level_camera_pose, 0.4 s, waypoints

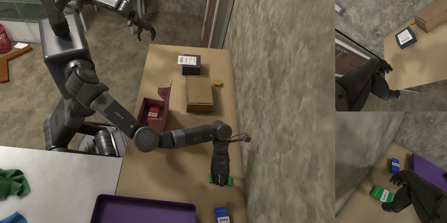R 261 980 369, 19 98 -3, -14 0 -99, 65, tips 15 7 124, 21 87 126, 4 87 126, -12 87 122, -27 90 109. L -123 901 1214, 0 100 0, -99 0 -14, 62, tips 15 -8 125, 21 -86 126, 4 -86 126, -12 -86 122, -28 -88 109. Base. Camera 1053, 1 81 59, 100 -1 0
R565745342519598497486500401065t500500500i500500500m500500500r500500500l500500500 L469725553500600500401500486062t500500500i500500500m500500500r500500500l500500500 B500500500

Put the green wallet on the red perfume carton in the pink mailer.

R565759342519598497485500401065r500499500 L469725553500600500401500486063
